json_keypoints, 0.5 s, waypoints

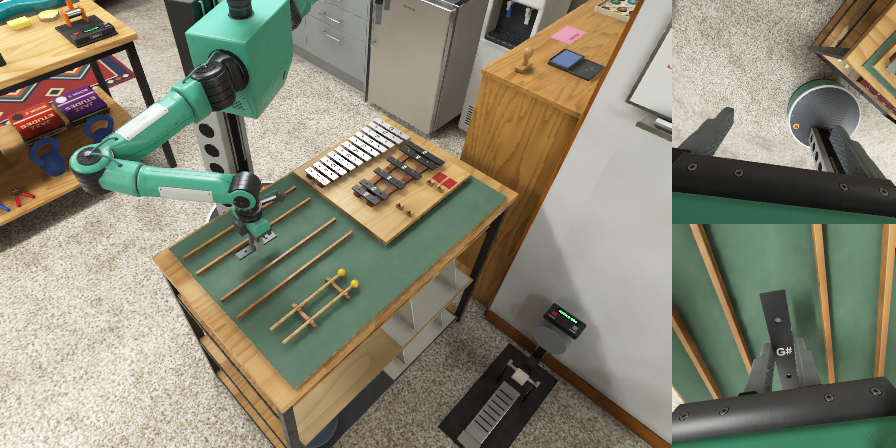R 317 -556 63, 0 0 -100, 88 -48 0, 23. L 402 397 311, 0 0 -100, 0 -100 0, 110. Base. Camera 788 -1220 1054, -22 62 -76, 94 33 0
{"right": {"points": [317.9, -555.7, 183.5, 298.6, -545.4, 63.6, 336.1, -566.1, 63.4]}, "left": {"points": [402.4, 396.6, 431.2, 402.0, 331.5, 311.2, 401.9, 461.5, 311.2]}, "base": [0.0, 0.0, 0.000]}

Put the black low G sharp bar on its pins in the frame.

{"right": {"points": [391.9, -450.3, 214.6, 379.9, -437.6, 94.7, 403.1, -463.2, 94.6]}, "left": {"points": [403.3, 396.9, 430.7, 402.9, 331.8, 310.8, 402.8, 461.8, 310.7]}}
